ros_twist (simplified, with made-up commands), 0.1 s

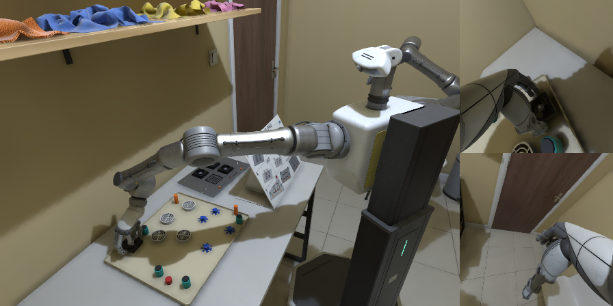R 427 -521 362, 0 0 -100, 100 0 0, 104, tips 9 -10 133, 25 112 135, 7 113 135, -11 113 131. L 316 875 28, 0 0 -100, 62 -79 -1, 69, tips 12 -8 134, 26 -93 135, 7 -94 135, -11 -44 71. Base. Camera -539 856 819, 78 -38 -49, -46 -89 -5

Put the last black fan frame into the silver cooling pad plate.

right_twist: {linear: {x: 0.000, y: 0.000, z: 0.000}, angular: {x: 0.00, y: 0.00, z: 0.00}}
right_gripper: {position: 0.104}
right_thumb: {thumb_x: 0.000, thumb_y: 0.000, thumb_z: 0.000}
right_index: {index_x: 0.000, index_y: 0.000, index_z: 0.000}
right_middle: {middle_x: 0.000, middle_y: 0.000, middle_z: 0.000}
right_ring: {ring_x: 0.000, ring_y: 0.000, ring_z: 0.000}
left_twist: {linear: {x: 0.002, y: 0.005, z: -0.008}, angular: {x: 0.00, y: 0.00, z: 0.00}}
left_gripper: {position: 0.070}
left_thumb: {thumb_x: 0.000, thumb_y: 0.000, thumb_z: 0.000}
left_index: {index_x: 0.000, index_y: 0.000, index_z: 0.000}
left_middle: {middle_x: 0.000, middle_y: 0.000, middle_z: 0.000}
left_ring: {ring_x: 0.000, ring_y: 0.000, ring_z: 0.000}
cmd_vel: {linear: {x: 0.000, y: 0.000}, angular: {z: 0.00}}
